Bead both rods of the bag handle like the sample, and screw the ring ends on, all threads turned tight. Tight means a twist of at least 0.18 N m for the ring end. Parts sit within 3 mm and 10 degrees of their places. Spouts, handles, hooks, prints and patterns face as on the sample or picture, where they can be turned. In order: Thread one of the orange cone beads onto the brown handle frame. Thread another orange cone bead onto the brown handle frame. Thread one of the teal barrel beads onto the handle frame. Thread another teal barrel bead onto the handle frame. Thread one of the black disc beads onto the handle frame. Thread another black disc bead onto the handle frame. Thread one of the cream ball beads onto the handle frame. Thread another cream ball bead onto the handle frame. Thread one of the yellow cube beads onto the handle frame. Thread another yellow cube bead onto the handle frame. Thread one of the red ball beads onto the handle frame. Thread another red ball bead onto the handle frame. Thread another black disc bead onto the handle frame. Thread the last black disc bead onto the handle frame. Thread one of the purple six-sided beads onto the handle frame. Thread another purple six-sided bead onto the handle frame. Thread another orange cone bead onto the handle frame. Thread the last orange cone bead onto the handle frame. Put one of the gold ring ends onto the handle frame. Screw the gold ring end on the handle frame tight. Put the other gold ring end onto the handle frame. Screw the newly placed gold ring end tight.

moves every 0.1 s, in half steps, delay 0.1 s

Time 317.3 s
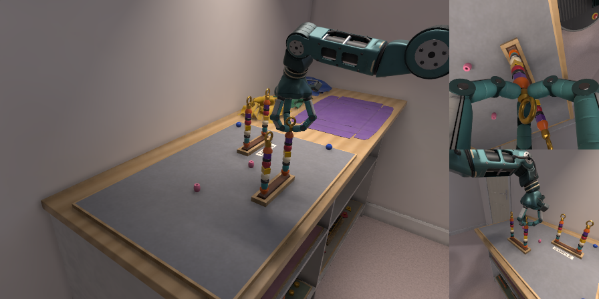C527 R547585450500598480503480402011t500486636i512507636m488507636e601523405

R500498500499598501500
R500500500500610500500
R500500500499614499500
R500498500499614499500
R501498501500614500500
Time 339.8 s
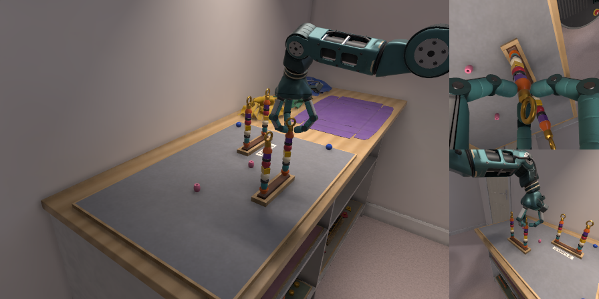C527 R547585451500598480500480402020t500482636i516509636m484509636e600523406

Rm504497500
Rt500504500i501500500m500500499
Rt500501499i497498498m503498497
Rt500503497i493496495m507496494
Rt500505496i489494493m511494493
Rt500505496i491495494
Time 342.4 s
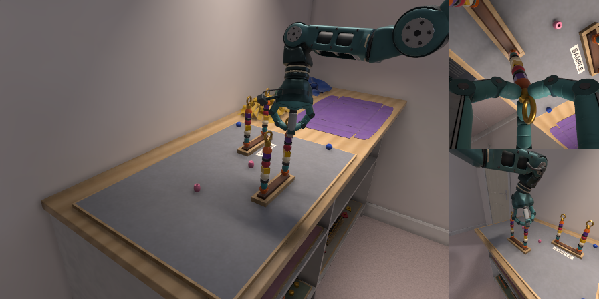C527 R547585451508598520535479591011t500487635i512507636m488507636e599517413

R501500501501612501500
R503500500499612501500
R501498499500612500500
R501498499501614501500
R501500499501612501500
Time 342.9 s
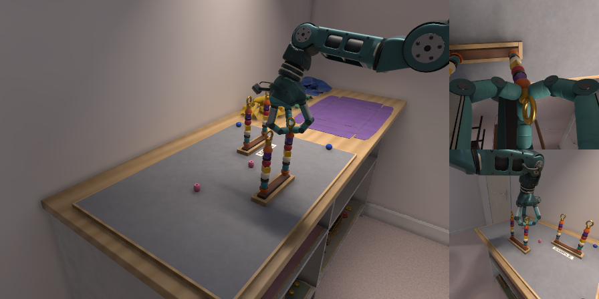C527 R548586451521598504596479520011t500487635i512507636m488507636e603523409

R500500500500612500500
R499498499500592500500
R499498499501550501500
Rt500503498i493496495m507496496
R501498499500502500500t500502499i494496496m505497497
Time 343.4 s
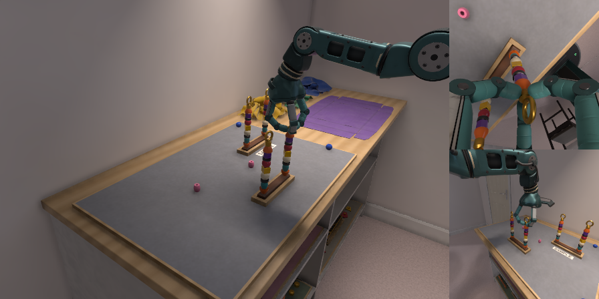C527 R548586451517598490585480451011t500487635i512507636m488507636e604525406

hold
hold
Rt500503498m506497496
hold
R501498501
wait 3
R501498501500496500500t500502499i497498498m503498498
R501498501500486500500t500501500i499500500m501500500
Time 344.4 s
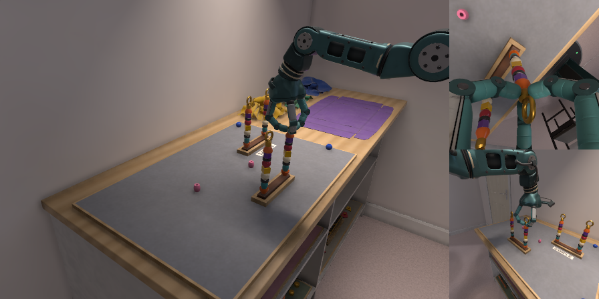C527 R548586451518598490585480452012t500487636i513507636m487507636e604525406

R500498500501454499500t500499500i501500500m499500500
R500498500500418497500t500498500i501501500m499501500
R500500500499396499500t500497499i502501499m498501499
R500500500499388501500
R500500500499386501500t500498499m499501499
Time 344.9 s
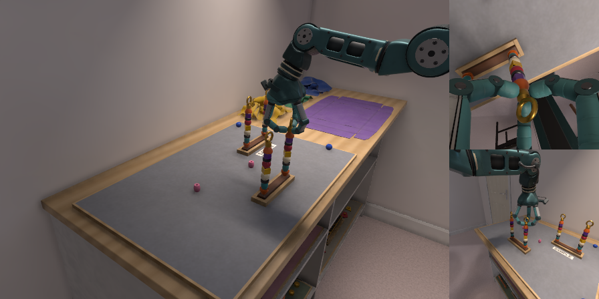C527 R548585451521598504596479518017t500483635i515508636m485509636e603523409

R500500500500384500500t500499500
R499500501500386500500
R500500500500386500500
R499498501500386500500
R500500500499386499500
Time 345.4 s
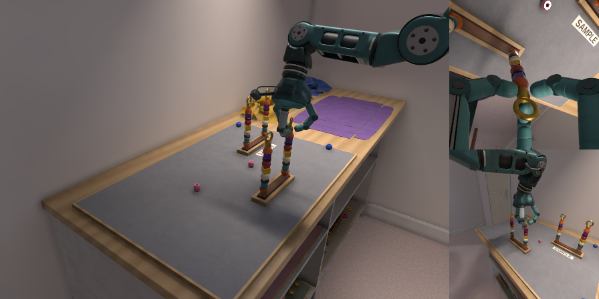C527 R548585452509598520543478588019t500482635i515509636m484509636e600519412

R500500500499386499500t500500501
R500498500500386500500t500499501i501500501
R499498501500386500500
R499500499499386499500
R499498499499386499500
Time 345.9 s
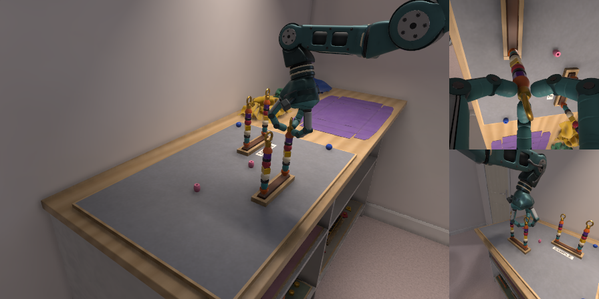C527 R547585452489598518448479582020t500482636i516509636m484509636e595512415

R499500499500386500500
R499500499500386500500
R499500499500384500500
R499500499500384500500
R500500500501386499500
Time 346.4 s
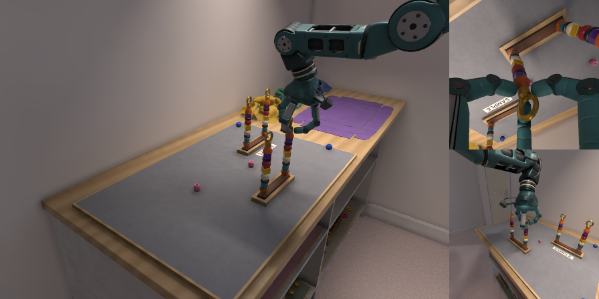C527 R547585451479598497403479488020t500481636i516509637m484509636e594514411

R501500499501386499500
R500500497500386500500
R500500497500386500500
R500500500500386500500
R501500499500386500500
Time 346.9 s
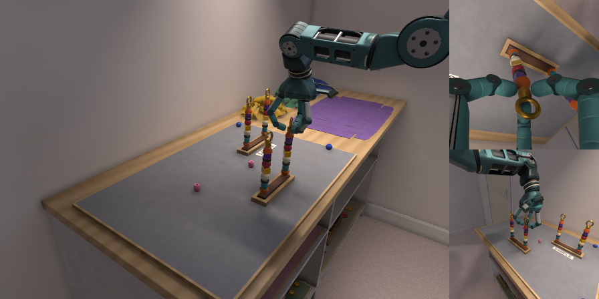C527 R547585451490598482451479415020t500481636i516509637m484509636e597519408

R503500500500394500500
R501500501503432500500
R501500501501472501500
hold
hold
